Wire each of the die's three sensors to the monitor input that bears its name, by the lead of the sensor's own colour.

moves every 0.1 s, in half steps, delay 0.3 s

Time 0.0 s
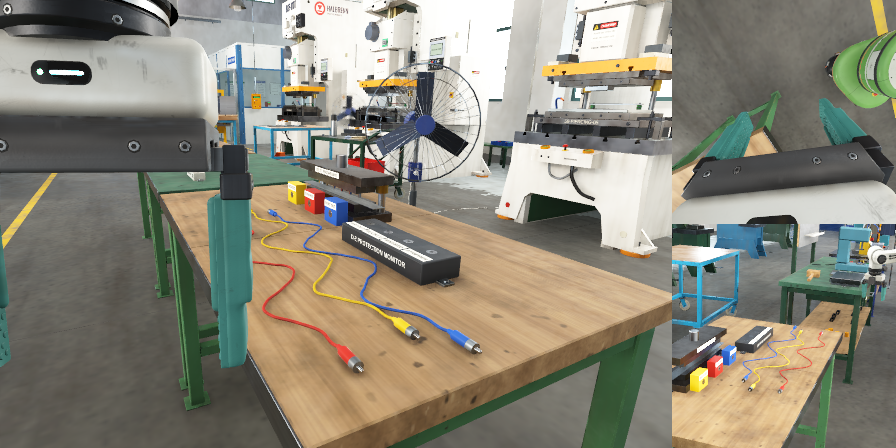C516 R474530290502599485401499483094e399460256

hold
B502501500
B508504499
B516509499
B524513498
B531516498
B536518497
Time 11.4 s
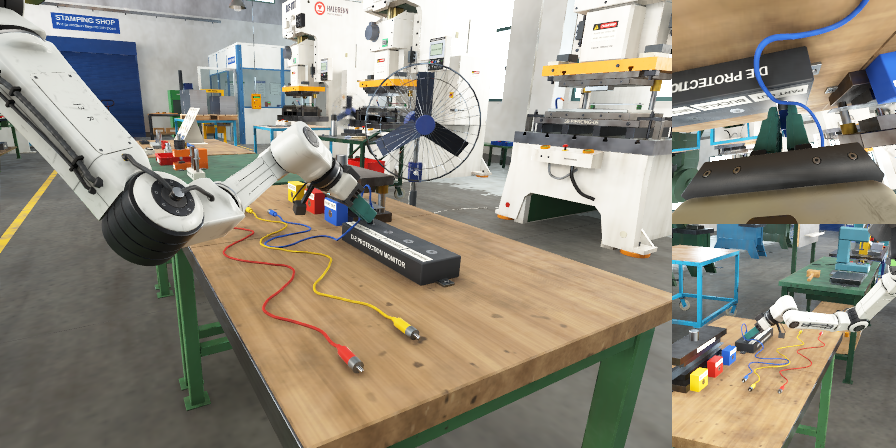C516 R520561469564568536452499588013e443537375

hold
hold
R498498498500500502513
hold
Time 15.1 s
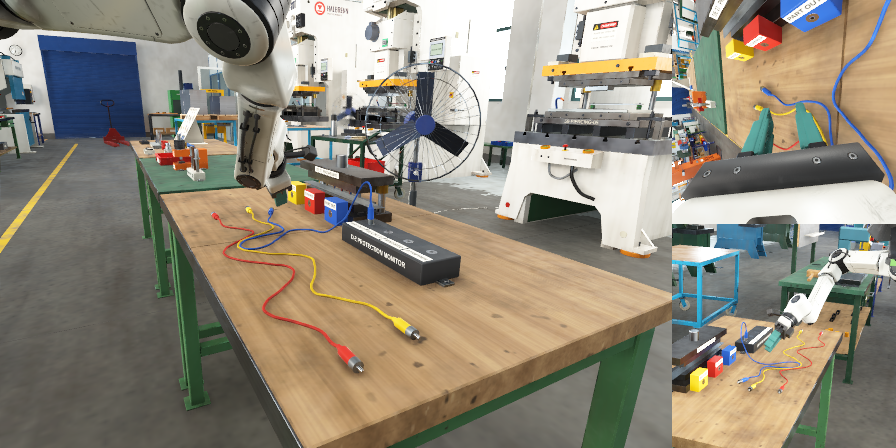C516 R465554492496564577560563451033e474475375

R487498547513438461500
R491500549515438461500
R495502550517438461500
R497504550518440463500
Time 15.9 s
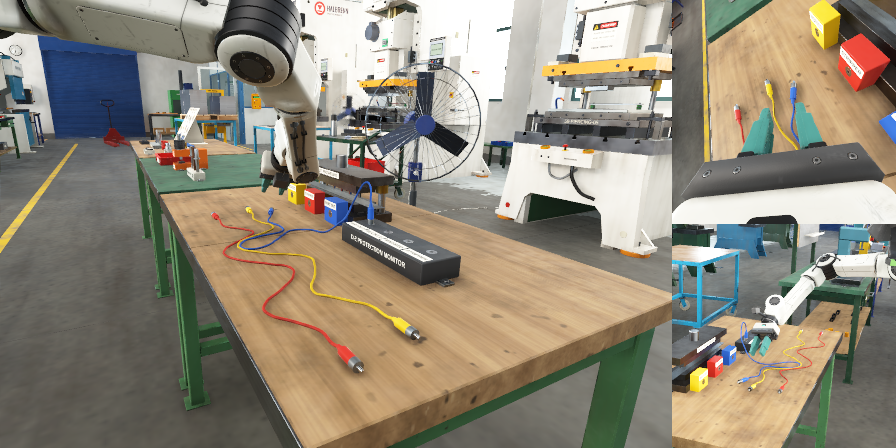C516 R460554512464562570592513536033e474485396

R497522520
R497516510
R498508506
hold
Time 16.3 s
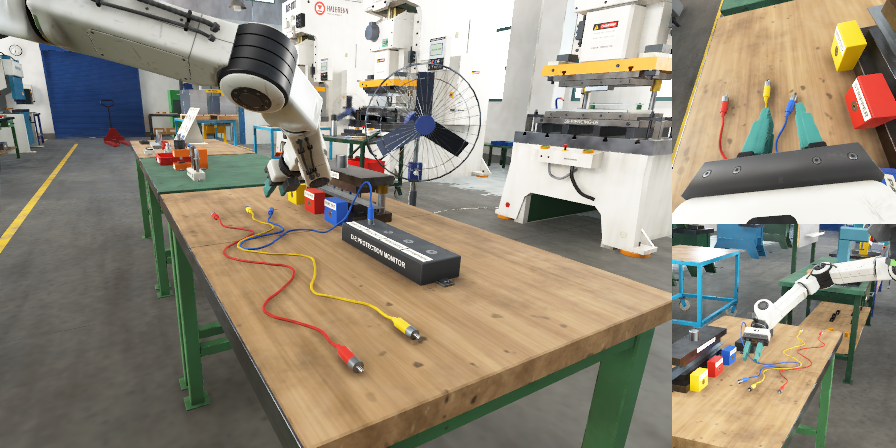C516 R460559519458561567585500553033e472492404

hold
hold
hold
R496498506500506500500
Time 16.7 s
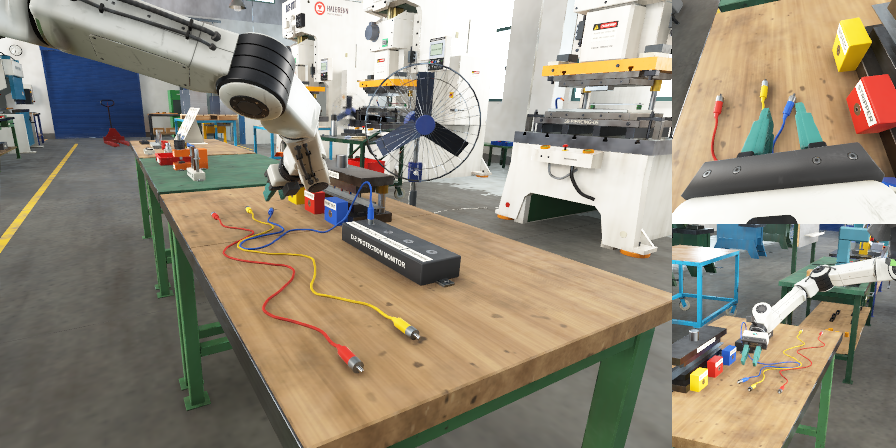C516 R459561520458561567585500553033e471493405

R491496513500516500500
R486498525500528500500
R486500531500540500500
R488508531500548500500
R492516524500550500496
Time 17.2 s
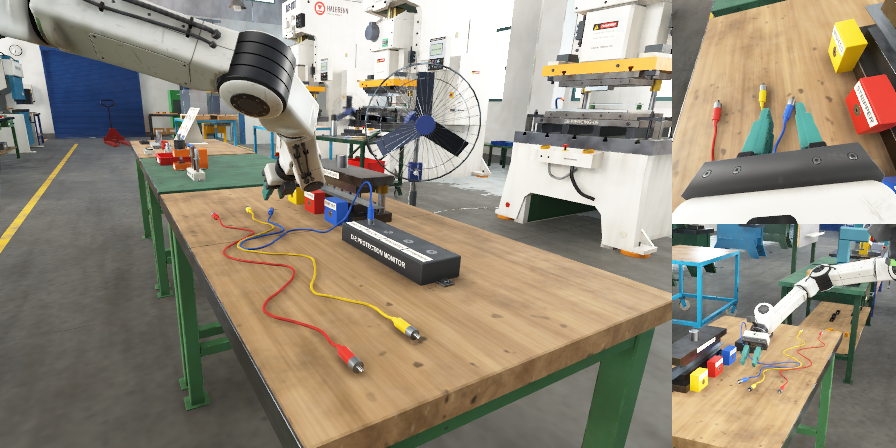C516 R458560523466561571590500543033e472491405

R495528516500540500500
R499536510500528500494
R502542504500514500500
R498540502
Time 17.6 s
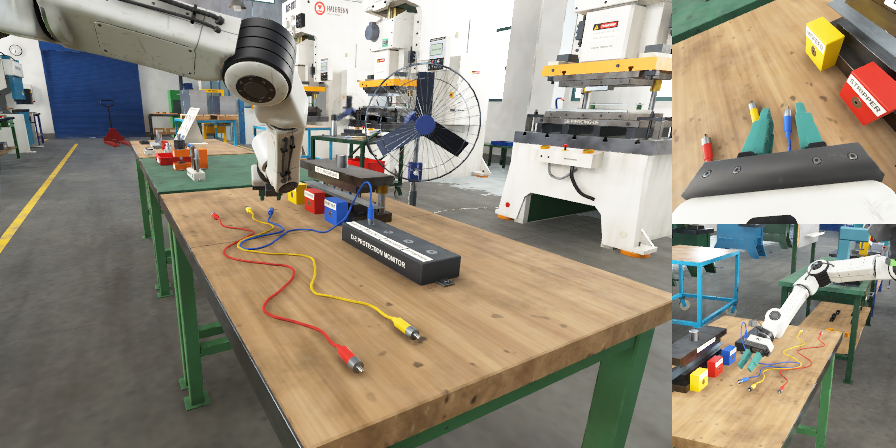C516 R456564528490561578599500512033e472487410

R500528500
R500514500500500498473
hold
R498502500
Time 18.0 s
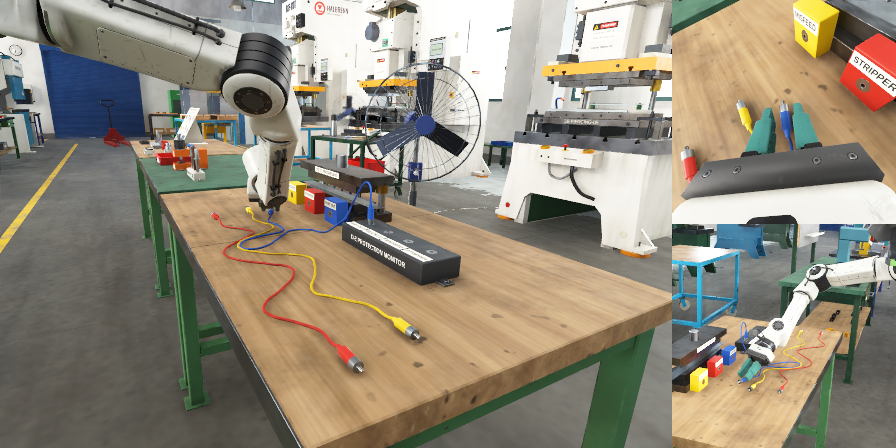C516 R456572529495561579600501506027e470493412

hold
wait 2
R500490498
R500476498500502502500
R506454496500516500500
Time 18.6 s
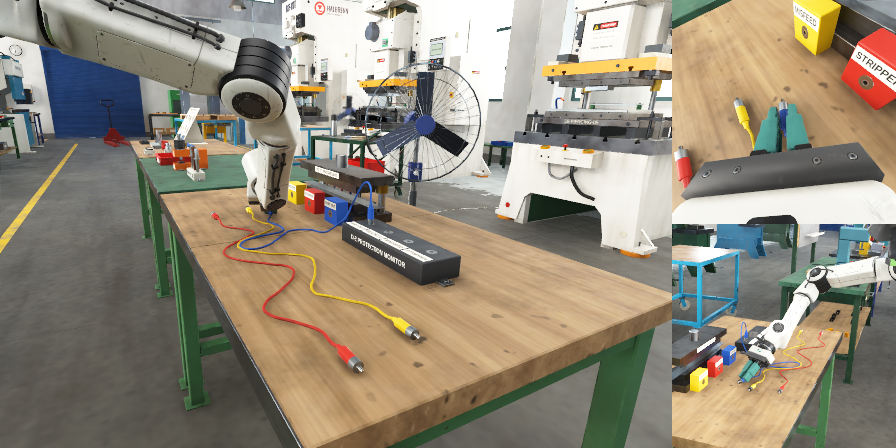C516 R456572529496561579600500506013e470493412

R513444489500530500500e513422517
R524454470500544500500
R537472452500552500500e509452491
R542488443500556500500e505498478
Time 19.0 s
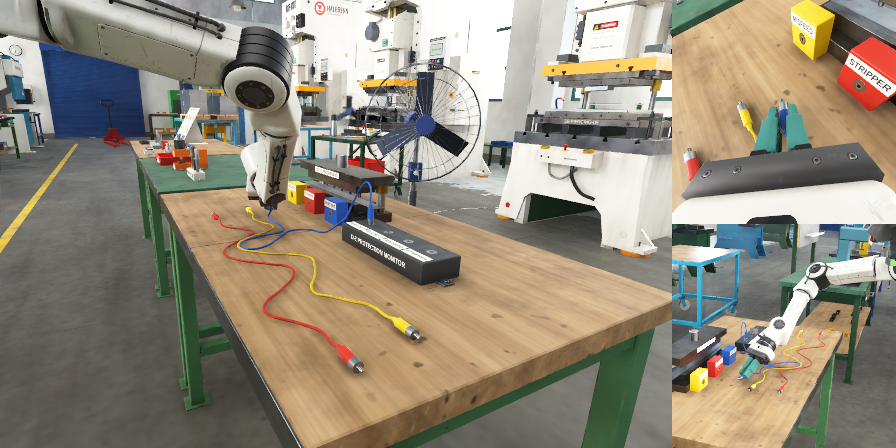C516 R457566529501561579600500498013e472482414

R542502439500556500500e502538464
R542508437500556498500e499562456
R542508437498558498500e494564466
R542508435500558500500e491552481
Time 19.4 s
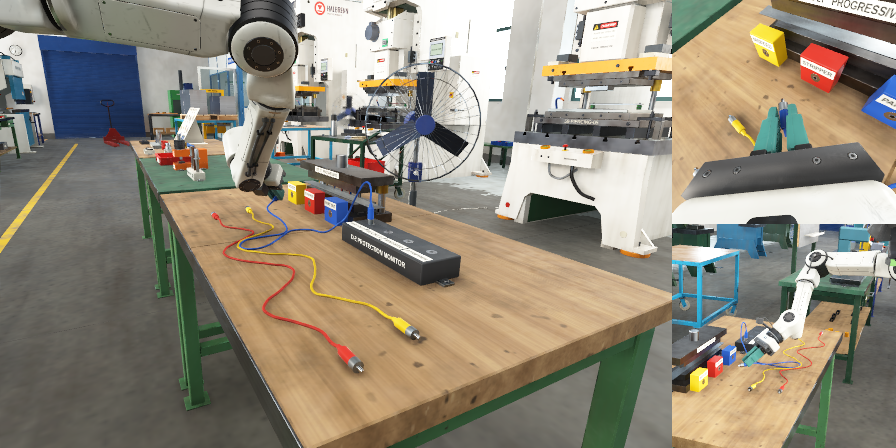C516 R464561518530561573592501462013e473480409

R542510437500556500500
R547514451500550500500
R552516471500540500500
R549516491500526498500
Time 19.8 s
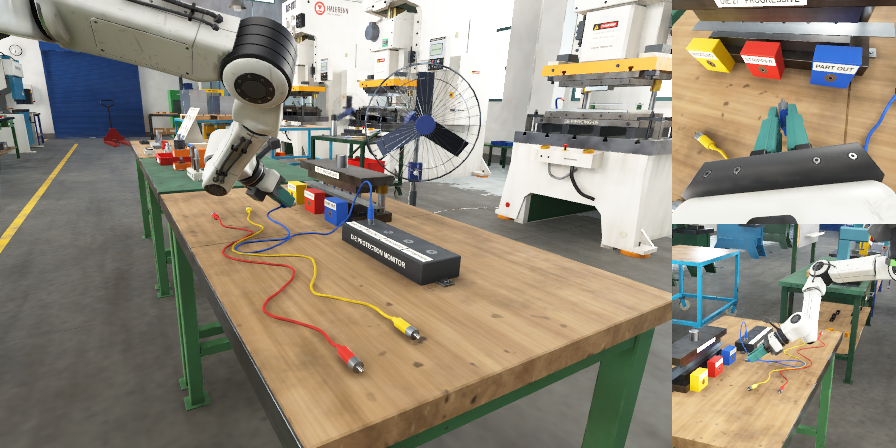C516 R473563505557561555569500428013e472490404

R540516503500514498500
R526512508500506500500
R517508509
hold
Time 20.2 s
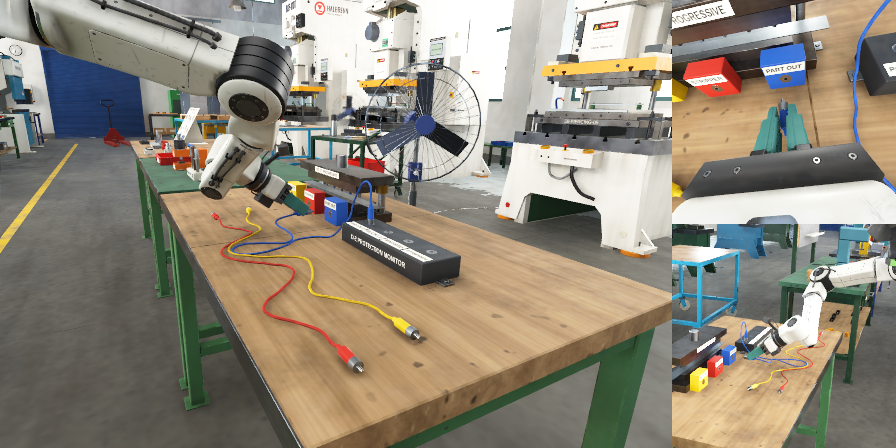C516 R483566500569561539549500413013e471495405

R504500502
hold
hold
R500500500
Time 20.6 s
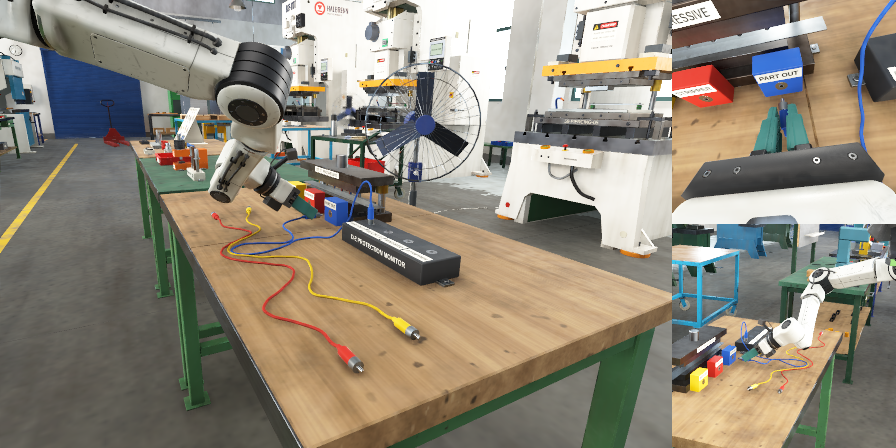C516 R486568501569561538548500412013e470495406

hold
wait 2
R508498505500502500500
R518498507
R519498509500502500500
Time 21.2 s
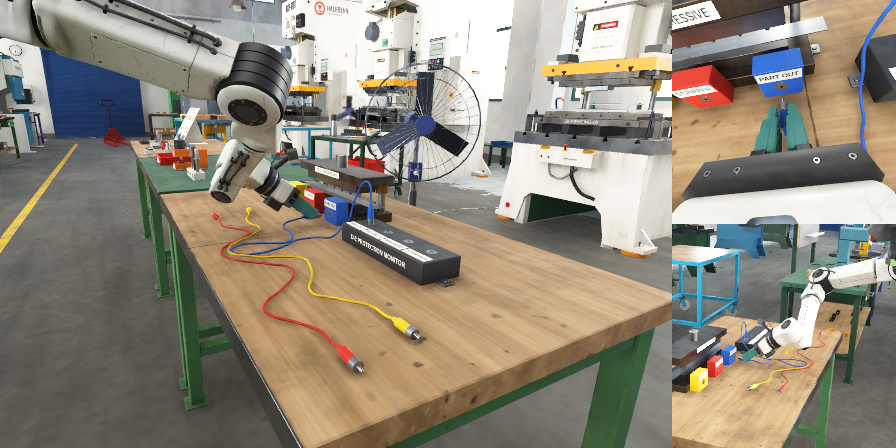C516 R487568501569561538548500412013e470495406

R517500509
R517500509
R517500509
R517498509
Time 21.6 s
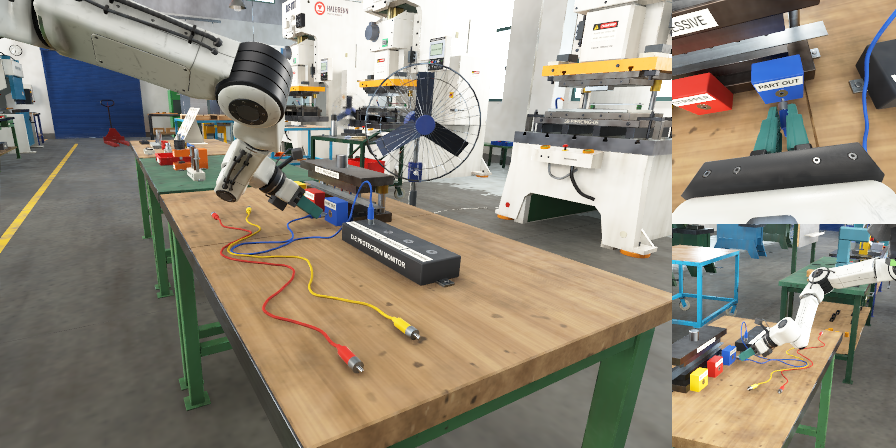C516 R490568503570561537547500412013e470495408

R517498509
R517498509
R517498509
hold
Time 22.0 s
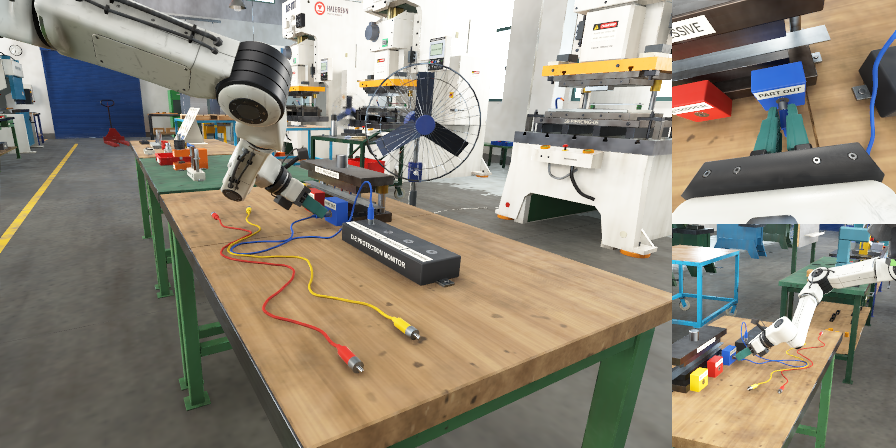C516 R493568504569562537547500412013e470495409

hold
R510498507
R506498504
R502498500
R498498498
hold
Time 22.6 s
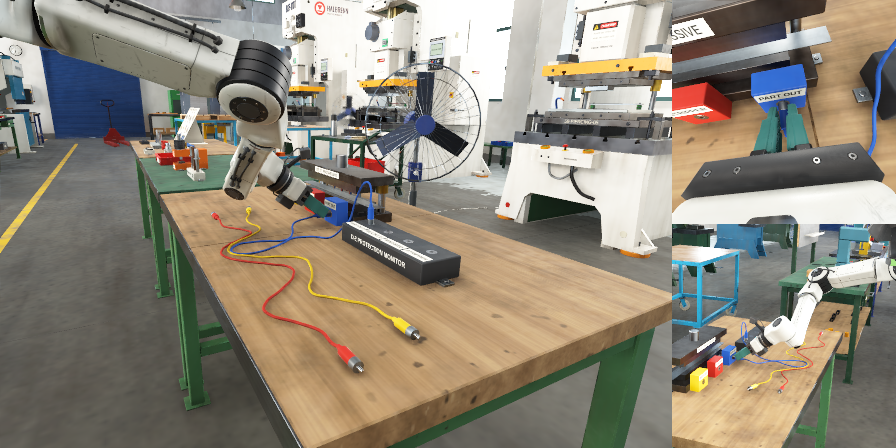C516 R494568505569563536547500411013e470495409

hold
R498498500500500498513
hold
hold
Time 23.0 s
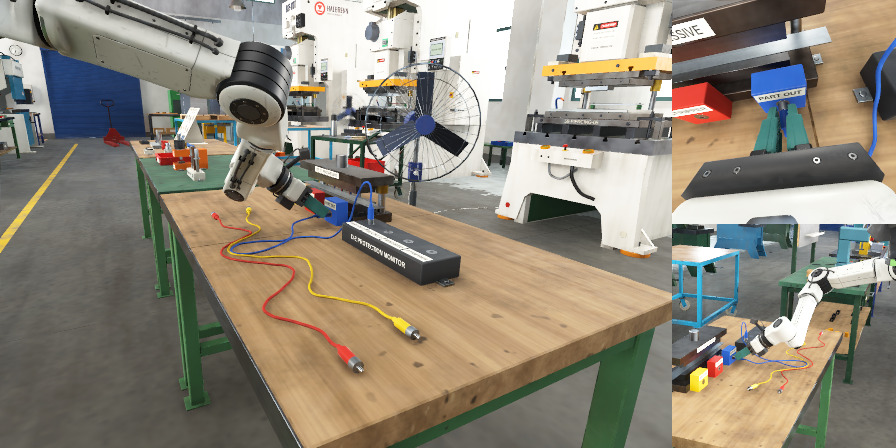C516 R494568505569562537547500412013e470495408

hold
hold
hold
R498498498
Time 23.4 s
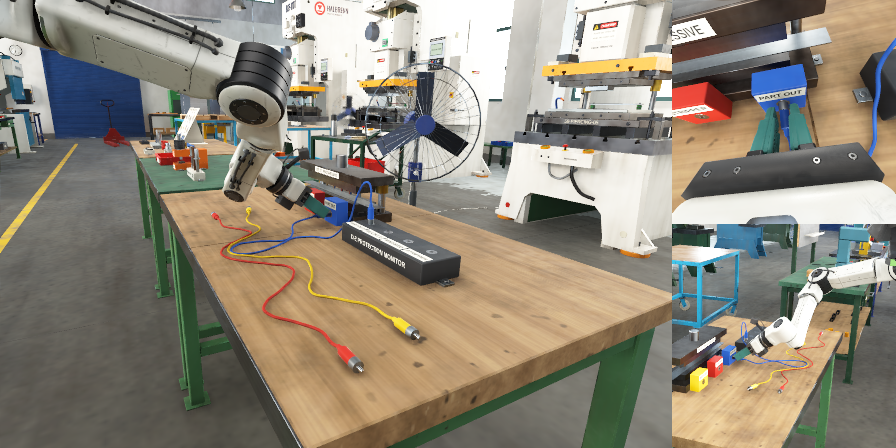C516 R493568505570561537547500412026e470495409

R494488494
R491474483500502500500
R491460457500508502500
R497452428500518504500
R511460396498530504500e514472437
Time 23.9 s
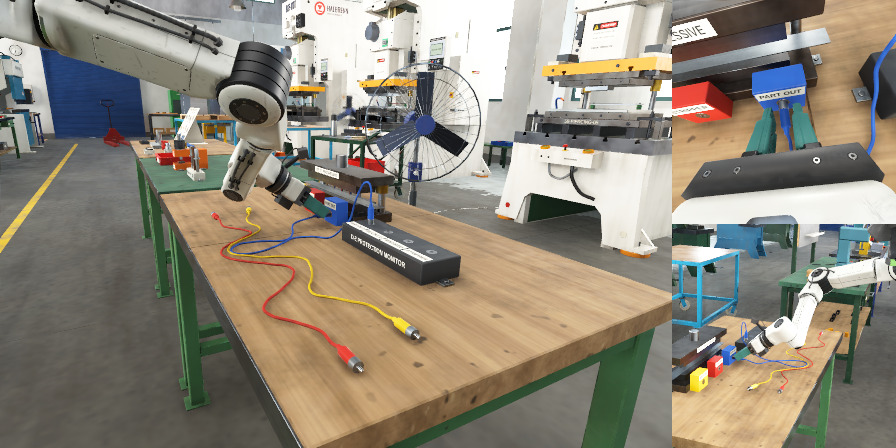C516 R492566504570561537547500412026e471494407

R526476373498540506500
R535488362497546508500
R540494358497550508503
R541496360497552510500
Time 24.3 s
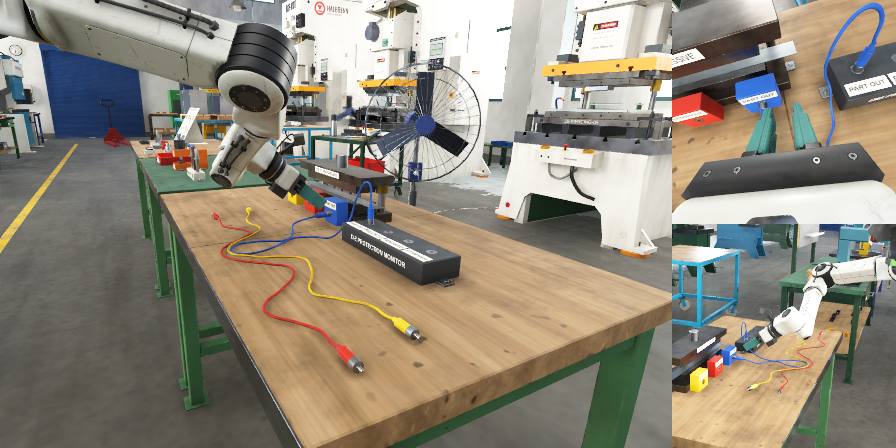C516 R493558487573563525533500405026e473489394

R541494360499556510505
R540494358499558510500
R535494360501558510500
R535494360501558508500e481500429
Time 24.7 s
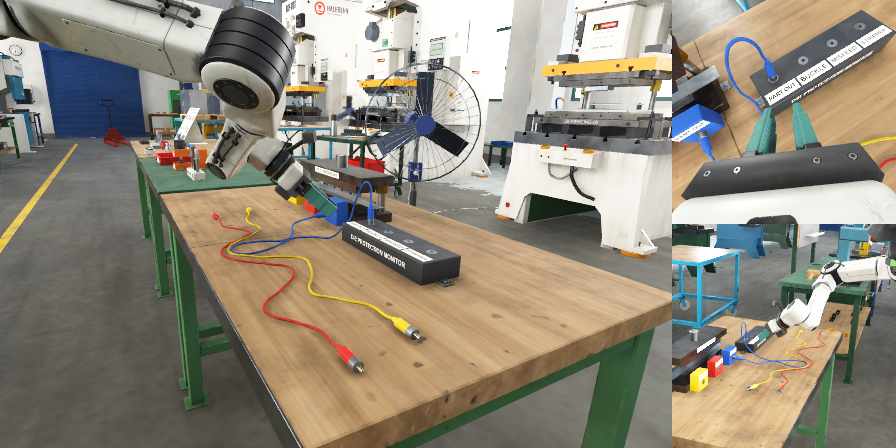C516 R501556458573568498497500400027e472490377

R535494362503556508503e478498432
R535494364503556508500e475498430
R533496364503554508500
R533496366504552506500
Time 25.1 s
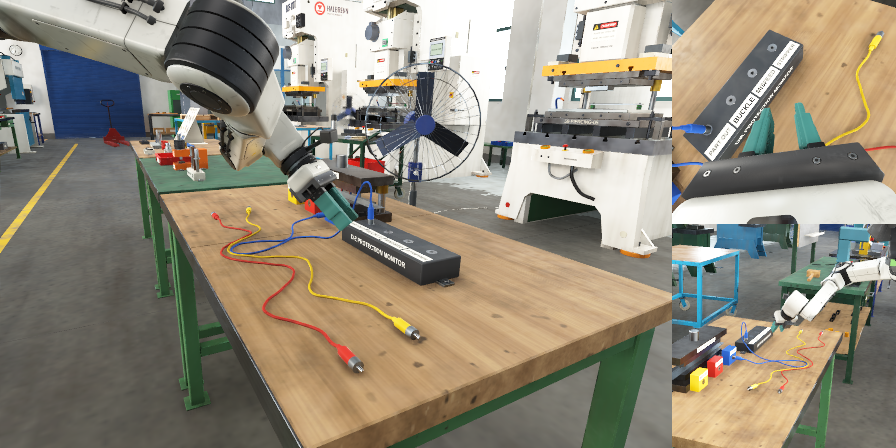C516 R509555428562573471457500410034e468490361

R533498370506548504500
R532504380506542504500
R529512394504534504500
R524520417502524502500
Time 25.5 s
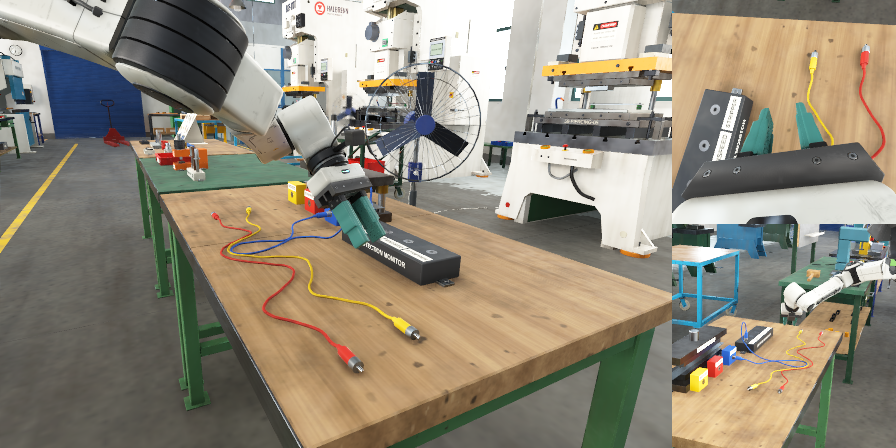C516 R516554400542577453426500433034e461490347

R518526443502514500500
R512524467
R507518482
R503510492
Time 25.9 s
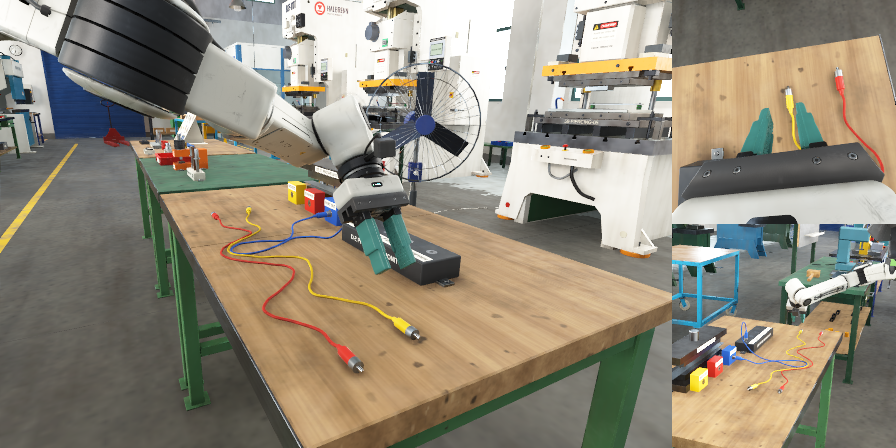C516 R522557379529580447413500451034e457492341

R500506496
hold
R500500500
hold
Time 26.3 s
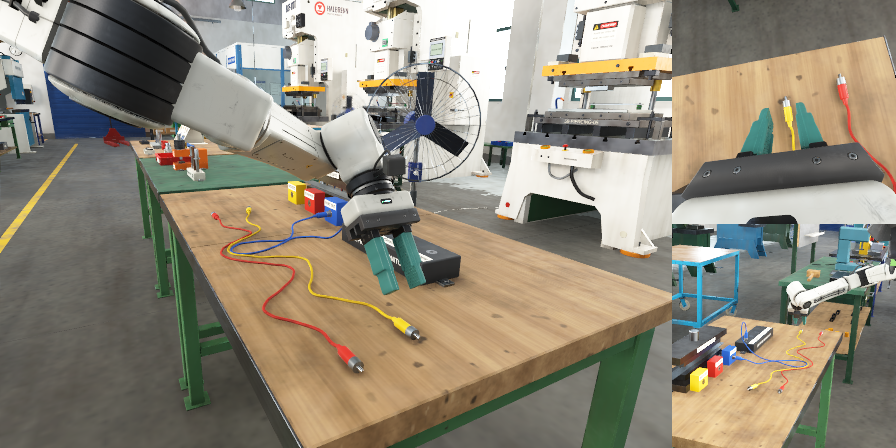C516 R524561375529580447412500452034e456493341

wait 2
R502508496e502496500
R503520492500502500496
R503534488
R503544488500500500493
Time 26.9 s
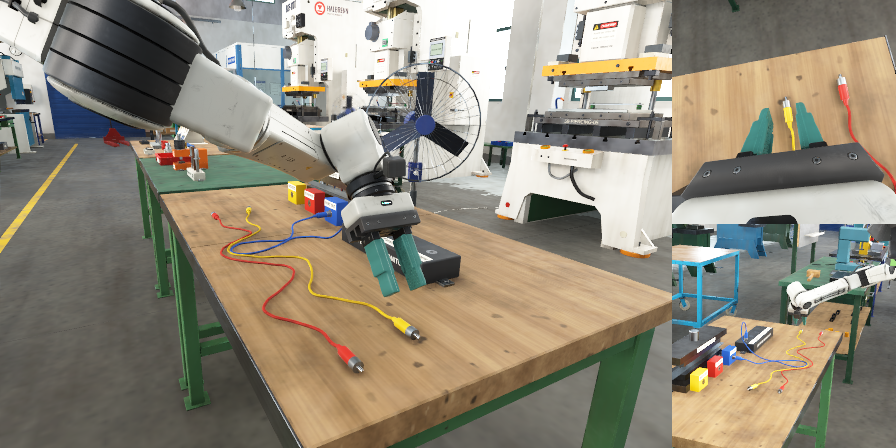C516 R524562375529580447412500452034e456493341

R503542490500500500500
R502534494
R502520496
R500510498
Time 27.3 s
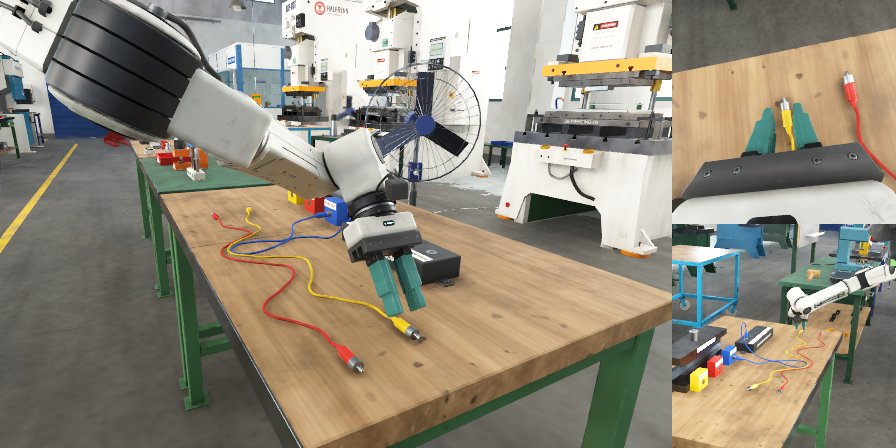C516 R524570373528580447412500453027e456497342

hold
hold
R500498500500500500473
hold
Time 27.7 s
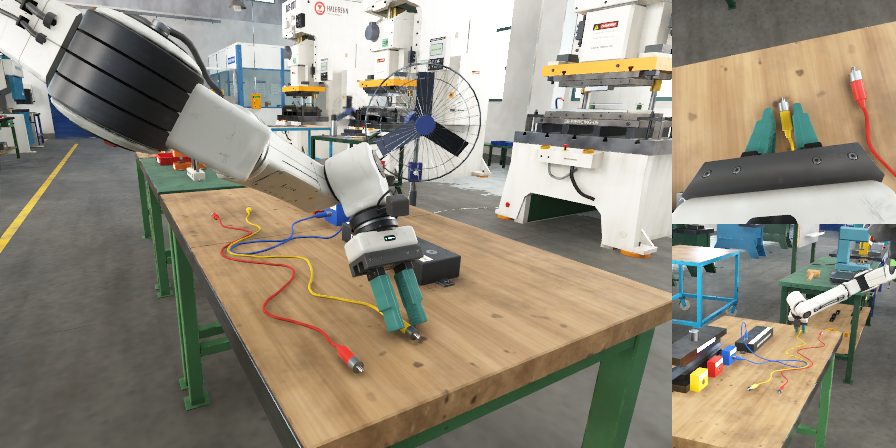C516 R525573372528580447412500453027e455498342

hold
R500500500
hold
hold
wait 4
